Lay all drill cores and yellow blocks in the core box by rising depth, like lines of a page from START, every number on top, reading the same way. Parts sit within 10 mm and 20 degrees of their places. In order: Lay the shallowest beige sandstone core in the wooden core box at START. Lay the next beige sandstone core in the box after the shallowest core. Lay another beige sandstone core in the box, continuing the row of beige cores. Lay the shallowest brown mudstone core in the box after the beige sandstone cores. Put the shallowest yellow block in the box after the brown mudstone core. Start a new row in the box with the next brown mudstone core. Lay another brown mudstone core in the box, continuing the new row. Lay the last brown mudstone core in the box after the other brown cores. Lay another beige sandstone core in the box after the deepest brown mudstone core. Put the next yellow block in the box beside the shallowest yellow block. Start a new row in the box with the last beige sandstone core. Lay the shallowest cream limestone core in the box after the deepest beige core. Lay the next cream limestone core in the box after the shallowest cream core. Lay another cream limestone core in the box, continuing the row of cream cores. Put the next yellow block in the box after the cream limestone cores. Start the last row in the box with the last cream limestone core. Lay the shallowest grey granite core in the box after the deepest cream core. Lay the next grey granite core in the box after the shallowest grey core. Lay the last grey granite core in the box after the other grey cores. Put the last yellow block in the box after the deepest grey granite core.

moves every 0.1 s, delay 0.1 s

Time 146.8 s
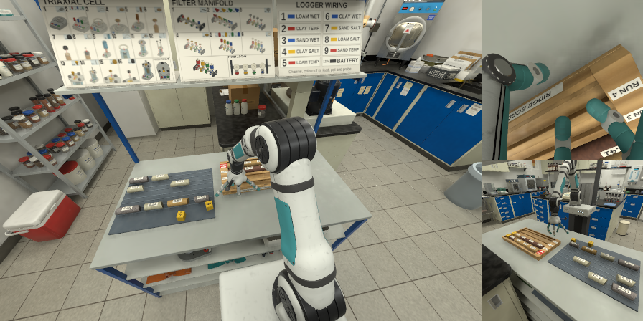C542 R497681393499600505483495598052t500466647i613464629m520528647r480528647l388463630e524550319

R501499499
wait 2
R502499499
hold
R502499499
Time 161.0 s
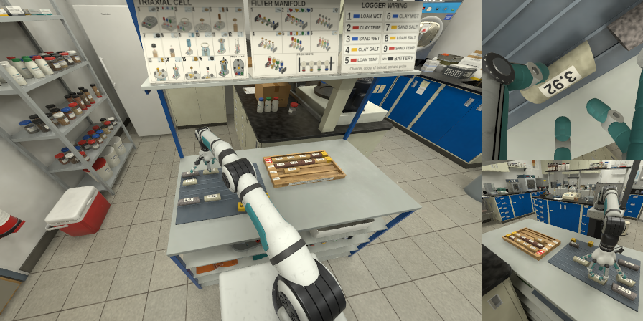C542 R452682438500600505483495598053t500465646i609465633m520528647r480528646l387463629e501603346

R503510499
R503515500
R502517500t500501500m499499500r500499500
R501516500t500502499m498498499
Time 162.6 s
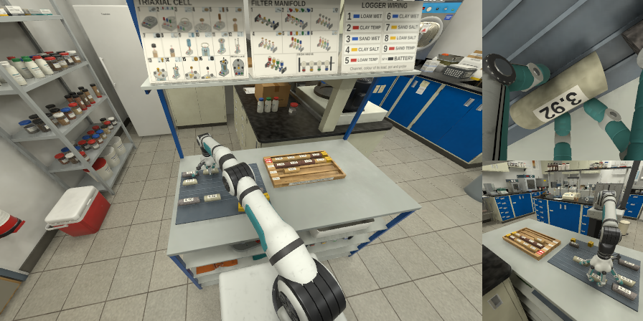C542 R452692439499600505483495598044t500467646i609465633m518525647r485521647l387464629e501609347

Rt500510496i502499498m494492496r506492495l503501503
Rt500519492i499500500m489485493r510486491l505502504
Rt500522489i496501503m488483490r512484489l506502505
Rt500518490i495502504m492488493r510483489l506502505
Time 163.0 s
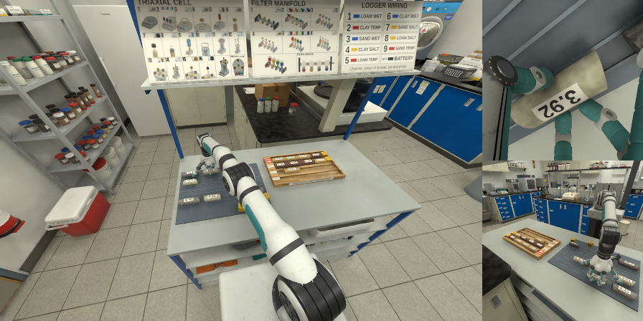C542 R452692438500600505483495598033t500472644i608465634m513519644r488519645l390464631e501609347

Rt500520490i497501502m493488494r509482490l506502505
Ri499500501m494488494l506502504
Rr508482490l506502504
Ri501500499l507502504
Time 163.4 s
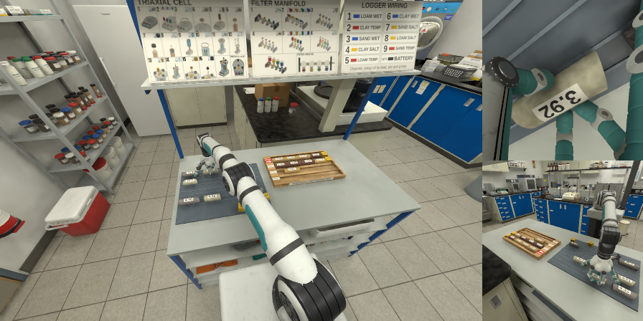C542 R452692439500600505483495598030t500473644i599468641m511518644r490518645l397467637e501609347

Rr507481489l507502504
Rl507502504
hold
R502499498m495488493r507481489l505501503
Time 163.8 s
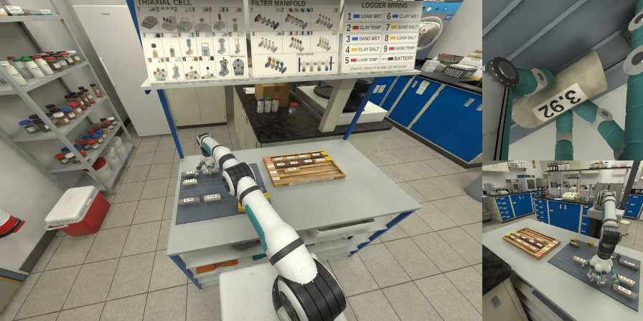C542 R452692439500600505483495598030t500473645i596469643m511518644r490518645l405469642e501609347

R503499498
hold
Rm495487493r506480489l502501501
hold
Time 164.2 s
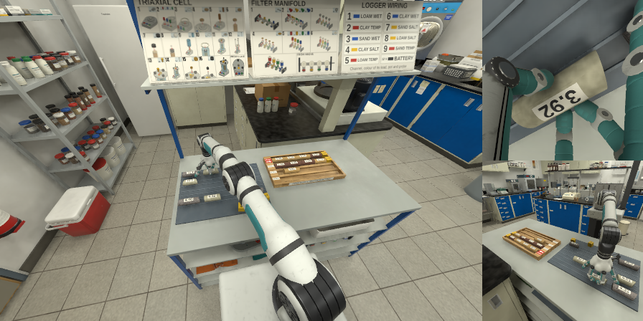C542 R453692438499600505483495598030t500472645i595469643m511518643r490517645l410471645e501608347

hold
R502490498r505480489
R503479497
R504463497
R509454497t500521489m497488494r505481490
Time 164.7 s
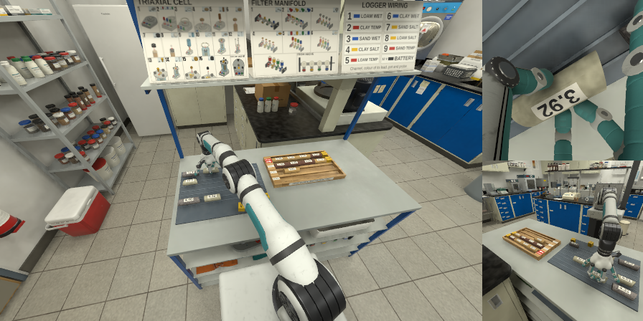C543 R453687438500600505483495598030t500472645i595469643m511517643r489517645l411471645e501605346

R528462499
R548478500
R560491501
R562497502
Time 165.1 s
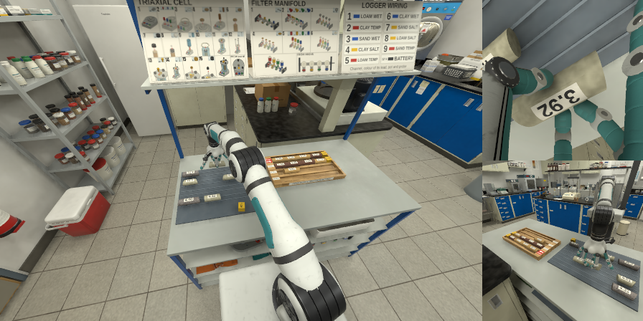C542 R468674438499600505483495598030t500472645i595469643m511517643r489517645l411471645e508588344

R562499502m498487494r504480490
R561499502
R562499502500501500500
R562499502
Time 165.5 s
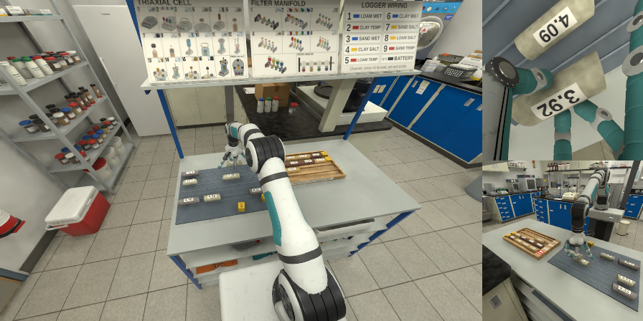C542 R495674439499600505483495598030t500472645i595469643m511517643r488516645l411471645e520577343

R562499501
R561499502
R562500502
R562499502t500522488m499487494r504480489
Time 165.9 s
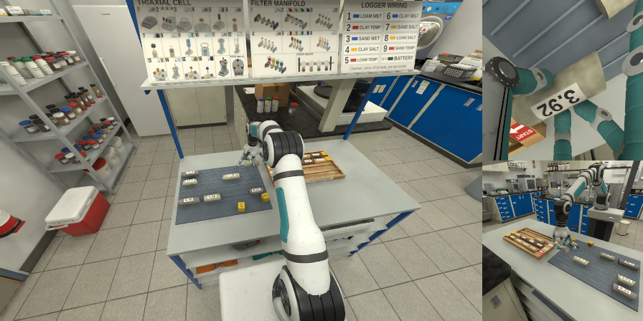C542 R522675440499600505484495598030t500472645i595469643m511517643r488516645l411471645e532573343

R562499502
R561500502
R561500502m500487495
R561499502
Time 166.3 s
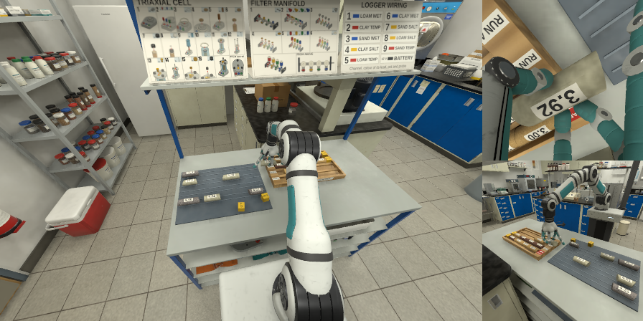C542 R549676441499600505484495599030t500472645i595469643m511517643r488516645l411471645e544573344

R562499502
R562500501
R561500502
R560500502
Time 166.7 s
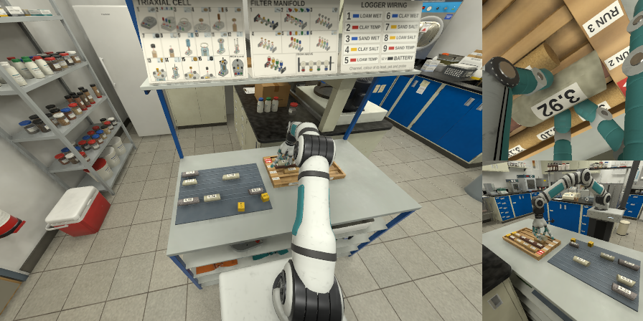C542 R576676442499600505484495599030t500472645i595469643m511517644r488516645l411471645e556577345

R560499502
R560499501m501488494r503480489
R555501501
R548503501
